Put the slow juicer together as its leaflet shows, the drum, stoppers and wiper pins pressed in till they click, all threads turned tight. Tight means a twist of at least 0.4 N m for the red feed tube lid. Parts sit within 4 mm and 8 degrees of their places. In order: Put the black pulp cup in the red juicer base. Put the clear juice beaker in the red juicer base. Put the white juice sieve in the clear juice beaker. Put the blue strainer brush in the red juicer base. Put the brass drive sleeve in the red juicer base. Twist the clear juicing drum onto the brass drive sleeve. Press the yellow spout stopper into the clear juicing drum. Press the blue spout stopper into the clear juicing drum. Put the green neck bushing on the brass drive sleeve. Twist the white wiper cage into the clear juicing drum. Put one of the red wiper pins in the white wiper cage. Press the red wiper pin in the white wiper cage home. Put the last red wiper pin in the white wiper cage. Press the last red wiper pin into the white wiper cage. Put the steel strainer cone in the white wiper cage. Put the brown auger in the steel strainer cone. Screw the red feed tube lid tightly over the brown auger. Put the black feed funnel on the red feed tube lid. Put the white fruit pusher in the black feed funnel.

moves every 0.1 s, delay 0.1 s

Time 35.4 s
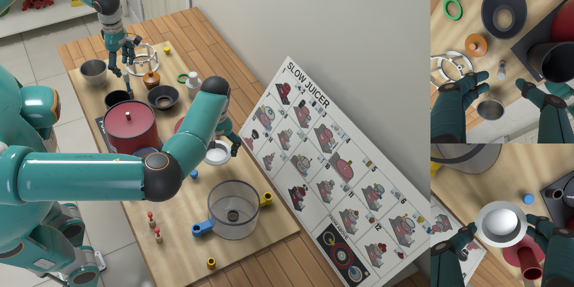C551 R495726427500600500400500506080t500449646i512546646m488547647e474657356 L426714504501600502470502405045t500532645i512469646m488470646e362651541

R460475493
R459475494e499482487
R459475494
R459475493
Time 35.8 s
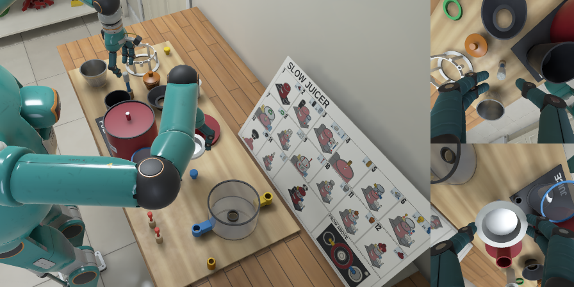C551 R477715424500600500400500506080t500449646i512546646m488547647e474650349 L426714504501600502470502405045t500532645i512469646m488470646e362651541

R459476493
R458479494
R458487493499500500500
R466506495
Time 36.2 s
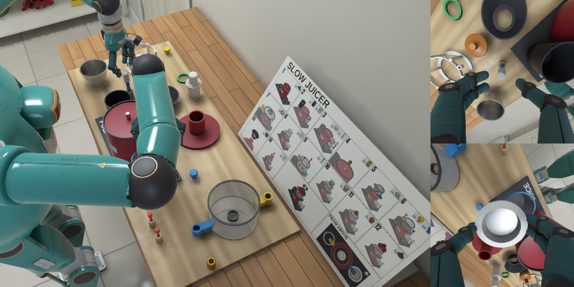C551 R459706421500600500400500506080t500449646i512546646m488547647e473645347 L426714504501600502470502405045t500532645i512469646m488470646e362651541

R477524497
R488528498
R497522499
R500512500
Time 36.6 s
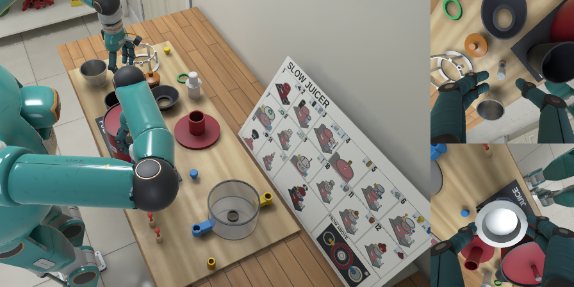C551 R453716420500600500400500506080t500449646i512546646m488547647e473651348 L426714504501600502470502405045t500532645i512469646m488470646e362651541

R500504501
hold
hold
hold
R498504500501500500500
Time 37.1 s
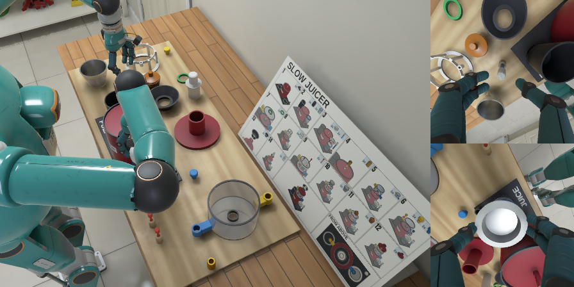C551 R452717420500600500400500506080t500449646i512546646m488547647e473652348 L426714504501600502470503405045t500532645i512469646m488470646e362651541

R496507501
R497508501
R499507500
R500506500
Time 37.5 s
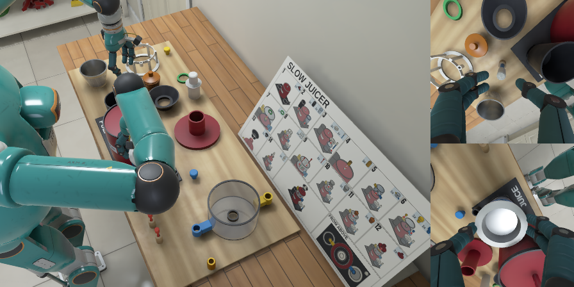C551 R451720420500600500400500505080t500449646i512546646m488547647e474654349 L426714504501600502470502405045t500532645i512469646m488470646e362651541

R500506500
R500508500
R500509500
R500506500
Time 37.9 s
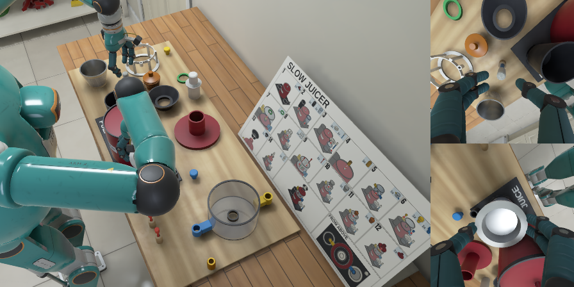C551 R451723420500600500400500505080t500449646i512546646m488547647e474656349 L426714504501600502470502405045t500532645i512469646m488470646e362651541

hold
R500501500
hold
hold
Rt500510500i500493500m500493500 L500506500t500495500i500505500m500505500
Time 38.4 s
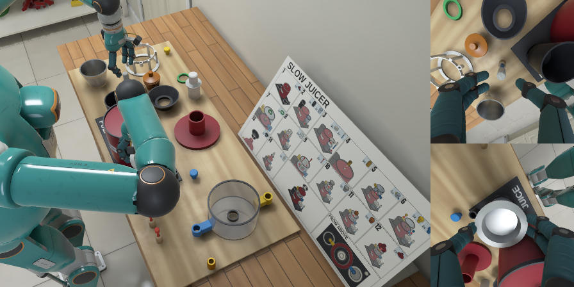C551 R451724420499600500400499505080t500449646i512546646m488546647e473656349 L426714504501600502470502405045t500532645i512469646m488470646e362651541

Rt500501500i500500501m500500501 L501513500
Rt500498500i500502500m500502500 L501517500t500495500
Rt500497500i500503500m500503500 L501518500t500495500i500504500m500505500
Rt500496500i500503500m500503500 L500513500t500495500i500504500m500505500
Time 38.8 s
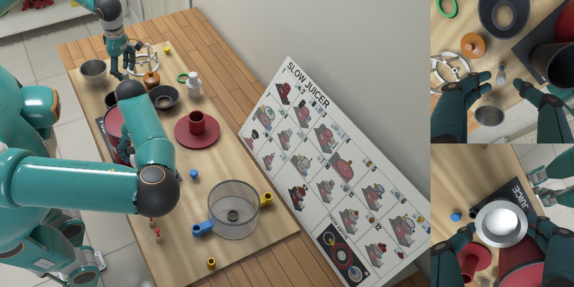C551 R451724420499600500400499506085t500447645i512548647m488549647e474656349 L426721504501600502470502405034t500526645i512474646m488475646e363654541

Rt500493500i500508500m500507500 L500508500t500495500i500504500
Rt500496500 L500504500t500495500i500504500m500505500
R500498500 Lt500495500i500504500m500504500
R500489500 Lt500495500i500504500m500504500
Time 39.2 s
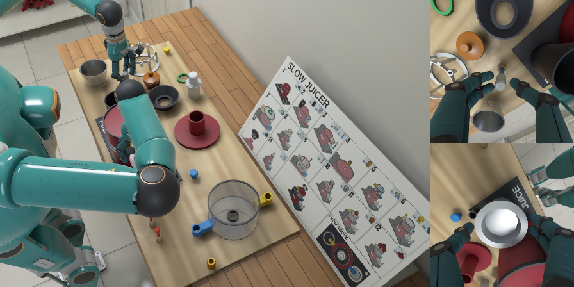C551 R451724420499600500400499505096t500442646i512556647m488555647e474656349 L426723504501600502470503405022t500519645i512479646m488481646e363656541

R502479497t500501500 Lt500495500i500504500m500505500
R511478484e497481480 Lt500495500i500504500
R520482470500500501500 Lt500495500i500504500m500505500
R525491462 Lt500495500i500504500m500505500
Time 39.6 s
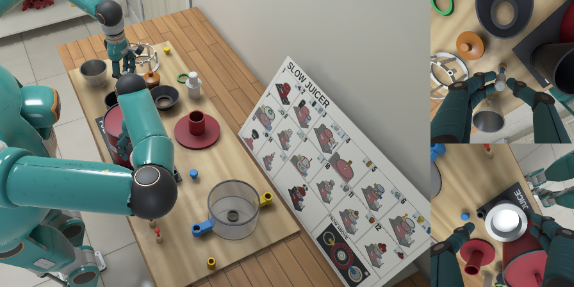C551 R457715411499600501400499506096t500443646i512556647m488556647e472649340 L426723504501600502470502405012t500514646i512484646m488485647e363656541

R527499459 Lt500499500i500504500m500499500
R527503458 Li500505500m500499500
R527503459 Lt500495498i500502499m500504499
R528504459499500501500 Lt500489495i500505497m500509497
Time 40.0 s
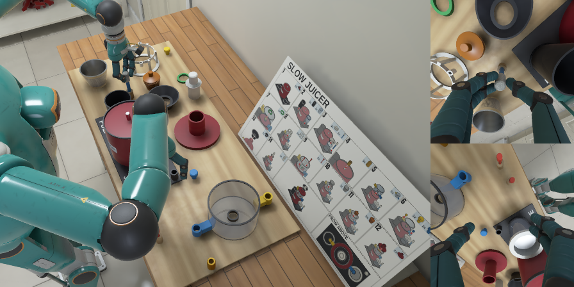C551 R468716395499600501400499506096t500443646i512556647m488556647e465646321 L426723504501600502470503405012t500514646i512486647m488485647e363656541

R528504459 L500498500
R528503459 L500488500t500489495i500507497m500509497
R527503459500500500500 L500476500t500489496i500508498
R527504459 L500464501m500509497
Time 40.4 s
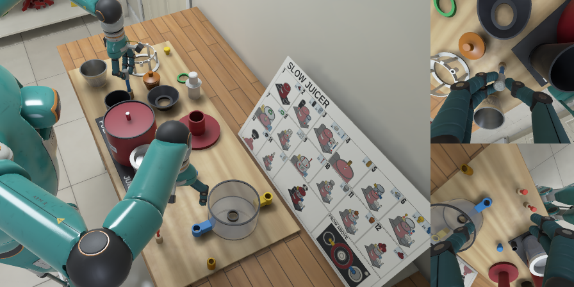C551 R481717377498600501400498505096t500443646i512556647m488556647e456643308 L426718504501600502470503405009t500512645i512486646m488486647e363653541

R527505459500500500500e485491485 L500456500
R527508460 L500452500t500489495i500508497m500510496
R526513461500500500500 L501451500t500488494i500509496
R521524468 L504453494
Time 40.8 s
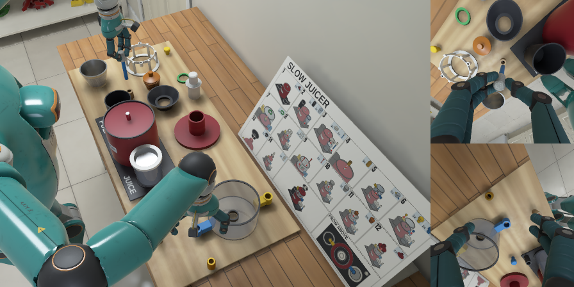C551 R493721359497600501400497505096t500443646i512556647m488556647e451641302 L426697504501600502470503405008t500512645i512486646m488486646e362643540

R516531478500500500500 L508456486t500487494m500511496
R509531488 L514467473i500510496e527483487
R503524496 L519480463e536487482
R501513499 L521491458501500500500
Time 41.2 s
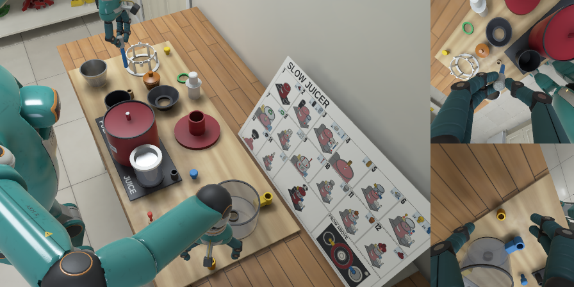C551 R498734353497600501400497505096t500443646i512556647m488556647e452646303 L432682493501600502470502405008t500512645i512486646m488486646e373637535

L522498456m500512495
R500500500 L522501455
L523501455
L523501456
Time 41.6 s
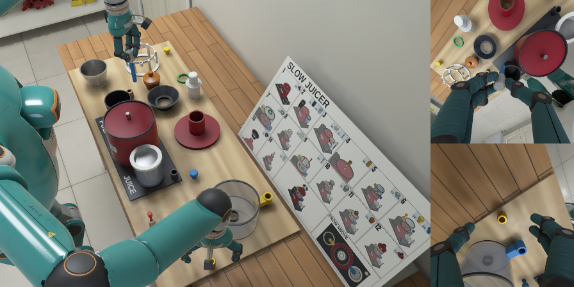C551 R498735353497600501400497505096t500443646i512556647m488556647e452646303 L442682473501600503470503405008t500512645i512486646m488486646e391636523

L522501456
L522501456
L522501456
L522501456
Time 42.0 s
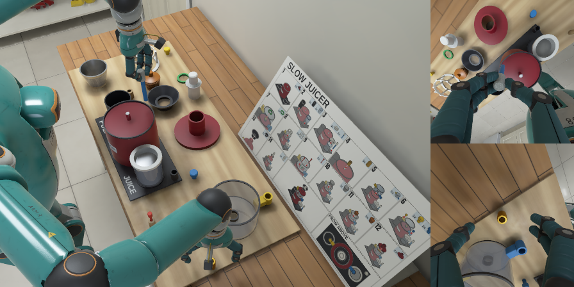C551 R498735353497600501400497505096t500443646i512556647m488556647e452646303 L454682451500600503470503405008t500512645i512486646m488486646e405635507

L522501456t500486494i500511496m500513495
L522501456
L522502456
L522507456
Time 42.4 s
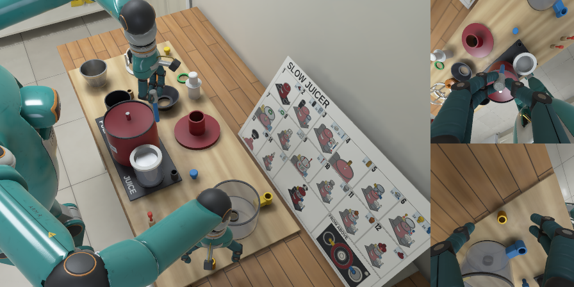C551 R498735353497600501400497505096t500443646i512556647m488556647e452646303 L463683434500600503470503405008t500512645i512486646m488487646e414635488

L521515459
L516527468
L511537478
L506544489
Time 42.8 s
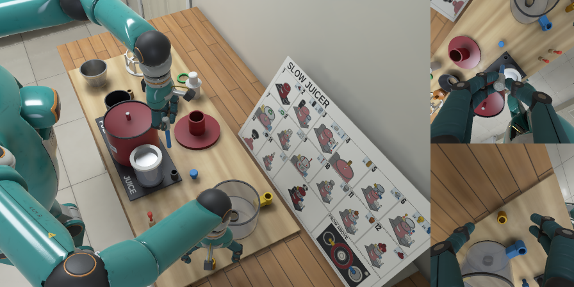C551 R498735353497600501400497505096t500443646i512556647m488556647e452646303 L470694420500600503470503405008t500512645i512486646m488487646e419641471

L502544497
L500536500
L499525500
L499512500
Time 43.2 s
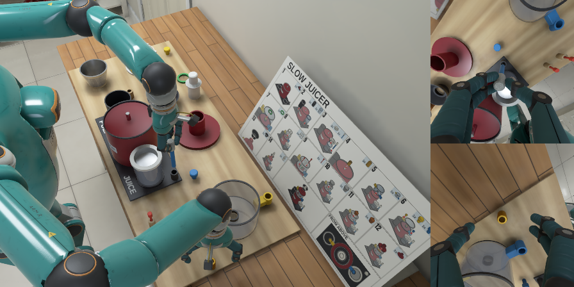C551 R498735353497600501400497505096t500443646i512556647m488556647e452646303 L471710419501600503470503405008t500512645i512486646m488487646e420649471

L500504500
hold
hold
hold
L500504499501500500500
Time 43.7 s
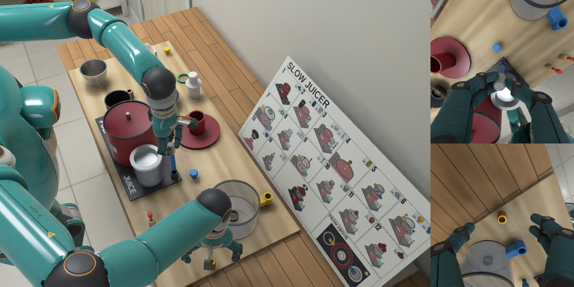C551 R498735353497600501400497505096t500443646i512556647m488556647e452646303 L471711419501600503470503405008t500512645i512486646m488487646e420650471

L499509498502500500500
L499509498
L500506499
L500506500
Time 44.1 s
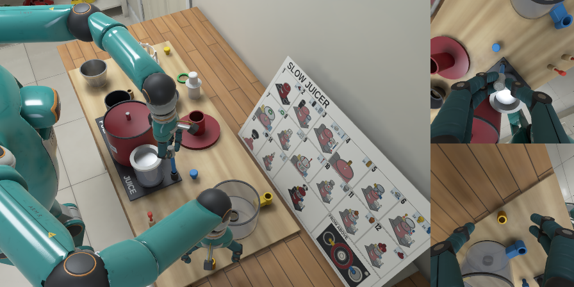C551 R498735353497600501400497505096t500443646i512556647m488556647e452646303 L471714418501600504470504405008t500512645i512486646m488487646e420651470

L499507500
L499510500
L500512500
L501513500
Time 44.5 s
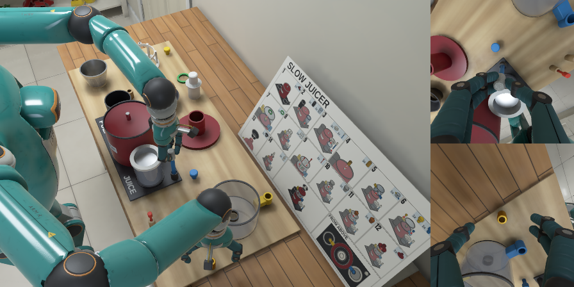C551 R498735353497600501400497505096t500443646i512556647m488556647e452646303 L471718418501600504470504405008t500512645i512486646m488487646e420654470

L500512500
L500507500
L500502500
hold
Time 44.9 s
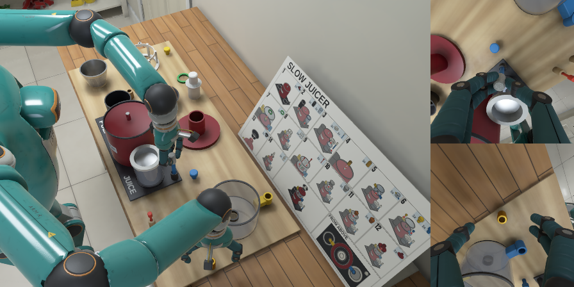C551 R498735353497600501400497505096t500443646i512556647m488556647e452646303 L471721418501600504470504405008t500512645i512486646m488487646e420655469

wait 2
Rt500509500i500492500m500493500 Lt500493497i500506498m500507498
Rt500512500i500488500m500489500 Lt500501500i500501500m500501500
Rt500511500i500488500m500489500 Lt500502500i500498500m500498500
R500500500t500507500i500488500m500489500 Lt500502500i500497500m500497500
Rt500504500i500488500m500489500 Lt500503500i500496500m500496500
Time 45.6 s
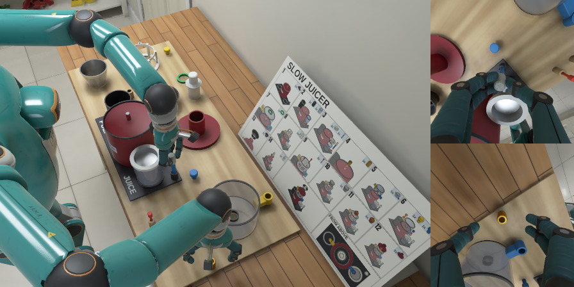C551 R498735353497600501400497505074t500454646i512545647m488546647e452646303 L471721418501600504470504405011t500514645i512485646m488485646e420655469

Rt500504500i500489500m500488500 Lt500509500i500491500m500492500
Rt500506500i500495500m500495500 Lt500518500i500483500m500484500
Rt500509500i500496500m500495500 Lt500518500m500485500
Rt500502500
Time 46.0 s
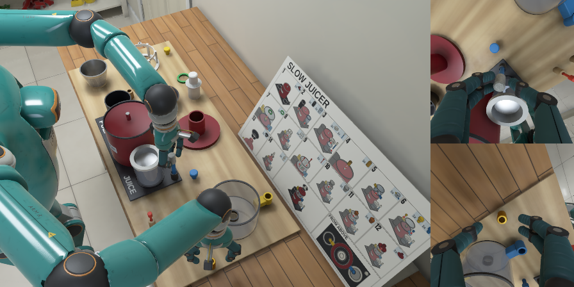C551 R498735353497600501400497505059t500459646i512535647m488535647e452646303 L471722418501600504470504405034t500526646i512474646m488475647e420655469

Rt500506499i500492499m500492499 Li500496500
Rt500501500i500499500m500499500 Lm500498500
Rt500508499i500495499m500495499
Rt500502500i500502500m500502500
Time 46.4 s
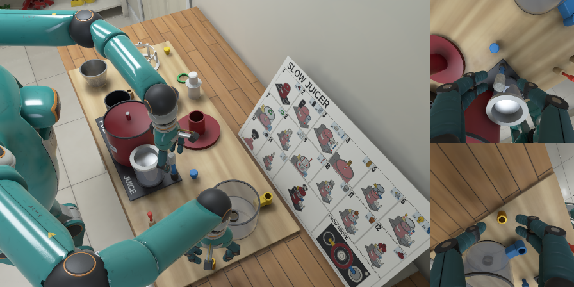C551 R498735353497600501400497505049t500464645i512530646m488531647e452646303 L471722418501600504470504405050t500535645i512467646m488467647e420655469

hold
hold
hold
L500494500
L500482500
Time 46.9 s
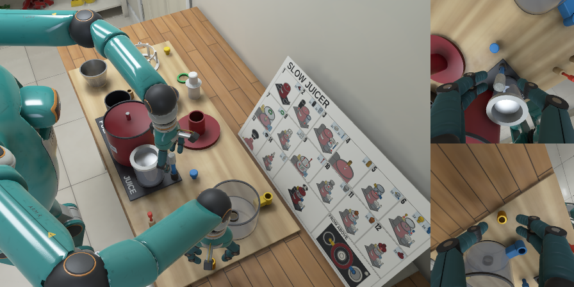C551 R498735353497600501400497505048t500467645i512531646m488532647e452646303 L471721418501600504470504405050t500535645i512467646m488467647e420655470

L500469501
L500458503
L499458513500499500500
L497467529500498500500
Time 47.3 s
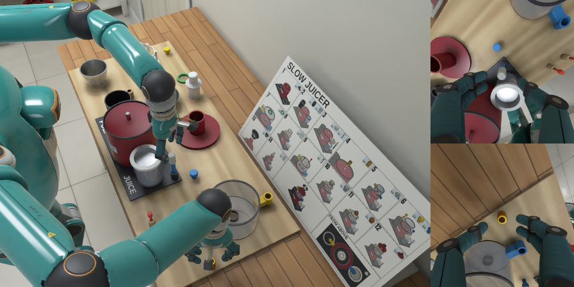C551 R498735353497600501400497505048t500466645i512532646m488532647e452646303 L471706419501600504470504405050t500535645i512467646m488467647e419646473

L496482542
L495496549499498501500
L494506550499497501500
L495509550500497500500
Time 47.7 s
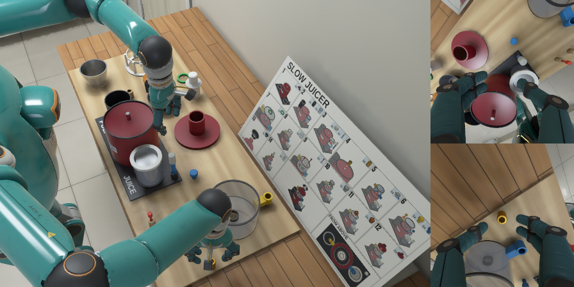C551 R498735353497600501400497505048t500466645i512532646m488532647e452646303 L468700438501600503473504404050t500535645i512467646m488467647e415644491

L495510550500497500500
L495510550500497501500
L495511551500498501500
L495510550500498500500
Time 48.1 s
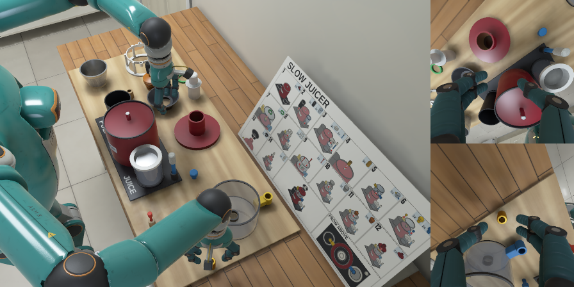C551 R498735353497600501400497505048t500466645i512532646m488532647e452646303 L465705463501600503478503403050t500535645i512467646m488467647e407646507

L494510550500497500500
L494510550500497501500
L495511550500497501500
L495511550500497500500
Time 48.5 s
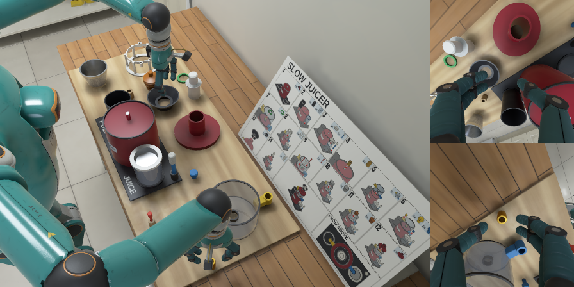C551 R498735353497600501400497505048t500466645i512532646m488532647e452646303 L463709483500600503482503402050t500535645i512467646m488467647e397649519

L495510551500498500500
L495510551500498500500
L495510550500497500500
L495510550500497500500
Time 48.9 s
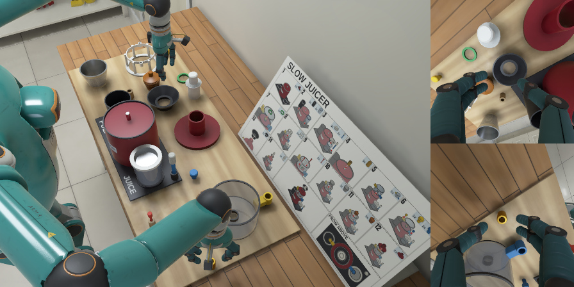C551 R498735353497600501400497505048t500466645i512532646m488532647e452646303 L460714505500600503485502401050t500535645i512467646m488467647e389651527

L494510551500497500500
L494510550500498500500
L495510550500498500500
L495511550500497500500
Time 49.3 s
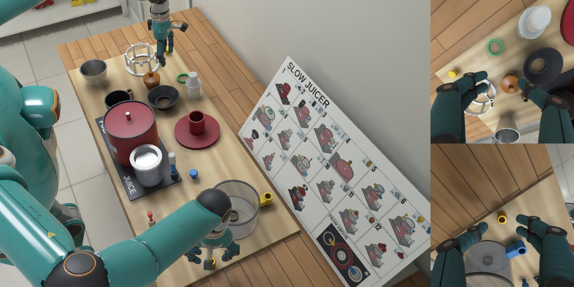C551 R498735353497600501400497505048t500466645i512532646m488532647e452646303 L457718528500600502489502401050t500535645i512467646m488467647e383654531

L495511549500497500500
L494511550500497500500
L495515548
L496521542501498500500
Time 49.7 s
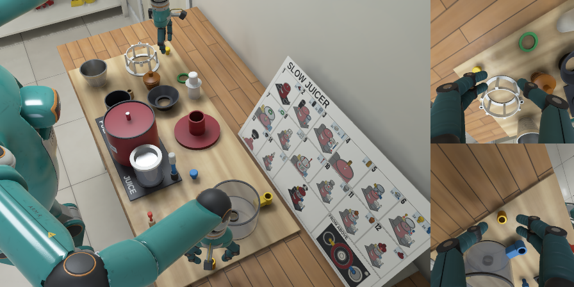C551 R498735353497600501400497505048t500466645i512532646m488532647e452646303 L454724550500600501494501400050t500535645i512467646m488467647e384658531

L497524531
L498523518
L500517508
L500508502
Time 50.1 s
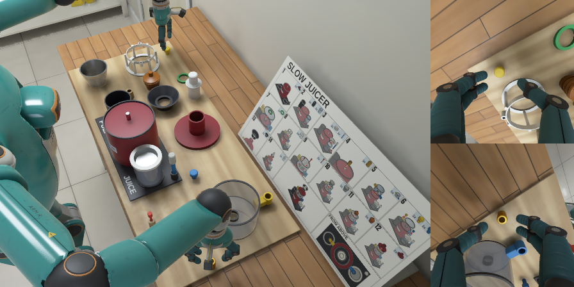C551 R498735353497600501400497505048t500466645i512532646m488532647e452646303 L453734562499600501495501400050t500535645i512467646m488467647e388663527

L500502501500499500500
hold
hold
hold
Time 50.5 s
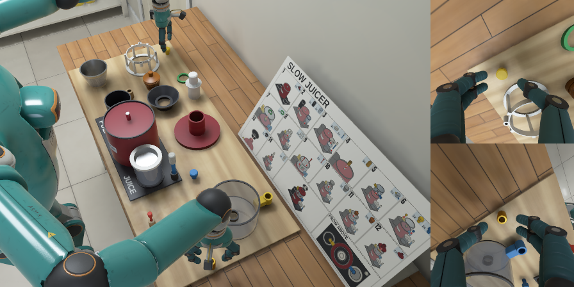C551 R498735353497600501400497505048t500466645i512532646m488532647e452646303 L453735562499600501496501400050t500535645i512467646m488467647e389664526

hold
R500506500t500504500i500496500m500496500
R501512500m500495500
R501515500t500505500i500496500
R501515500499500500500t500505500i500496500m500495500
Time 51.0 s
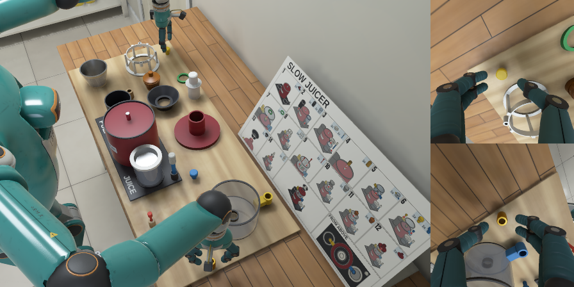C551 R498738353497600501400497505042t500469645i512529646m488529647e453648304 L453735562499600501496501400050t500535645i512467646m488467647e389664526

R501512500i500496500m500495500
R500508500t500504500i500496500m500495500
Rt500504500i500496500m500495500
Rt500504500i500496500m500495500
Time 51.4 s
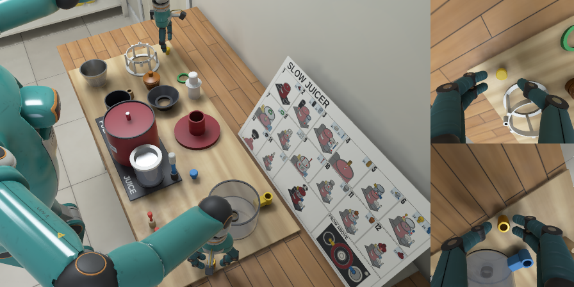C551 R498743353497600500400497505033t500474645i512524646m488523646e454650305 L453735562499600501496501400050t500535645i512467646m488467647e389664526

Rt500504500i500496500m500495500
Rt500504500i500496500m500495500
Rt500504500i500496500m500495500
Rt500504500i500496500m500495500
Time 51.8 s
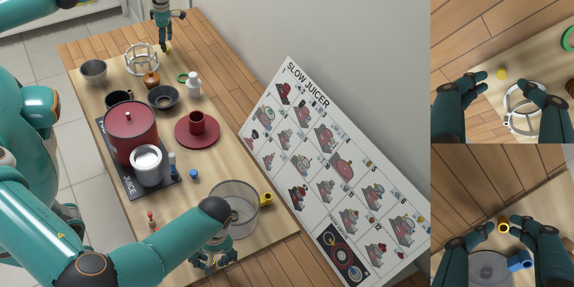C551 R498743353497600500400497505023t500479645i512520646m488518647e454650304 L453735562499600501496501400050t500535645i512467646m488467647e389664526

Rt500504500i500496500m500495500
Rt500504500i500496500m500495500
Rt500499500i500496500m500499500
Rt500499500i500496500m500500499
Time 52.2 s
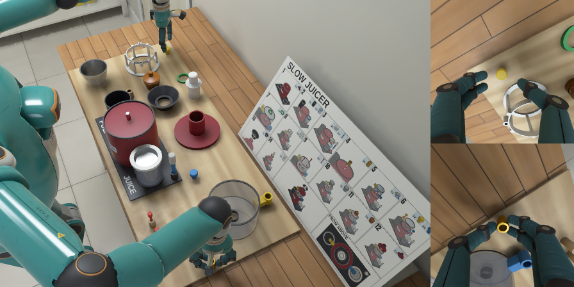C551 R498743353497600500400497505016t500482646i512516646m488514647e454650304 L453735562499600501496501400050t500535645i512467646m488467647e389664526

Ri500496500
R500498500i500501500m500498499
R500488501t500506498i500498499m500495499
R498476504t500510497i500495498m500492498
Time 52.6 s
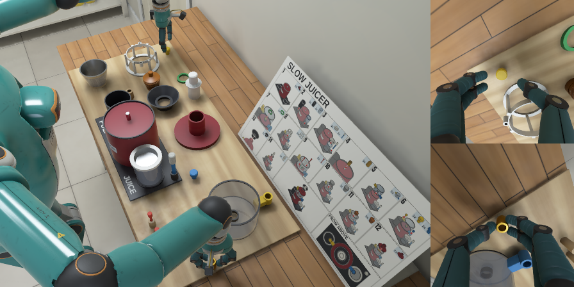C551 R498742353497600500400497505016t500481646i512514647m488514646e454649304 L453735562499600501496501400050t500535645i512467646m488467647e389664526

R491468515i500494498
R483467526t500508497i500494498m500494498
R478472534500500500500t500498502i500500501m500500501
R476478539t500499503i500499502m500500502
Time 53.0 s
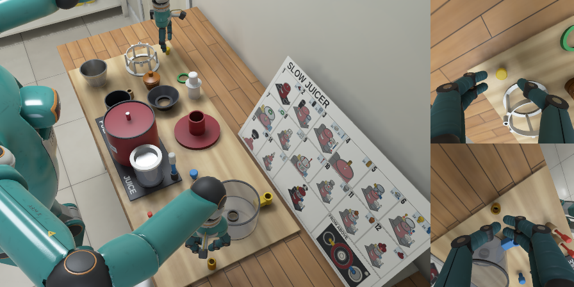C551 R491727363498600500400498506000t500491642i512508645m488506644e453645304 L453735562499600501496501400050t500535645i512467646m488467647e389664526

R482486530t500499503m500500502e508496510
R493495513t500502501i500497501m500497501
Rt500505500i500495500
Rt500505500m500497500 L500500499
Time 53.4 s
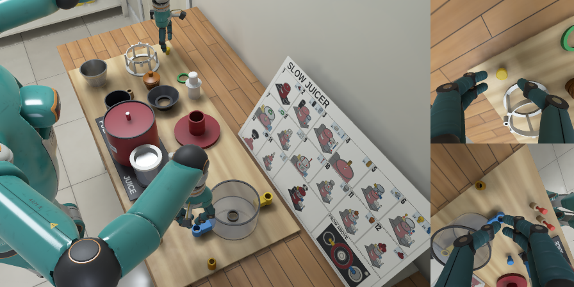C551 R487723371497600500400497505000t500490645i512508647m488506647e456644307 L453735562499600501496501400050t500535645i512467646m488467647e389664526

Rt500502499i500498499
R500499500t500506497i500495498m500494498
R500500500t500504497i500497498m500496498
R500500500t500492500i500509500m500509500
Rt500478502i500518501m500522501
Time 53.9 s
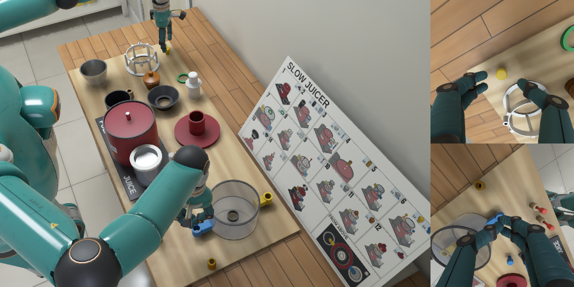C551 R487724371497600500400497506000t500494644i512504646m488503646e455644307 L453735562499600501496501400050t500535645i512467646m488467647e389664526

Rt500474502i500525501m500526501
Rt500480501i500522501m500522501
Rm500513500
hold
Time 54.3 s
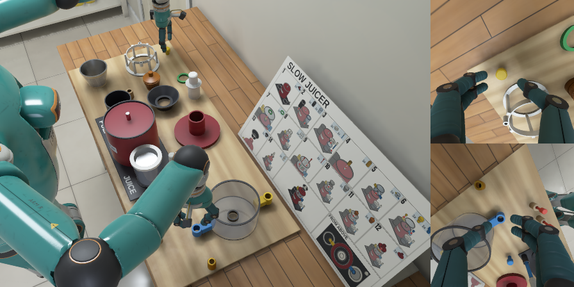C551 R487724371497600500400497505042t500469646i512528647m488528647e455644307 L453735562499600501496501400050t500535645i512467646m488467647e389664526

hold
hold
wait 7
R503494494
R508490487
